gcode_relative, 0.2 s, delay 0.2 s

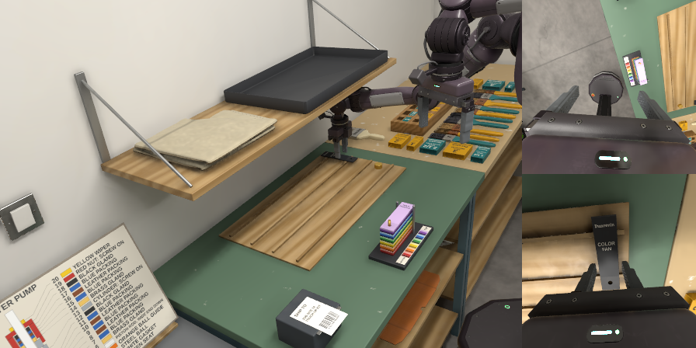R 288 -739 42, 0 0 -100, -91 -42 0, 47. L 512 -6 445, 0 0 -100, 0 -100 0, 110. Base. Camera 1275 714 909, -35 -81 -47, -88 45 -13

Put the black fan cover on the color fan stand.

T2 G91 G1 X0.1 Y0.4 Z0.0
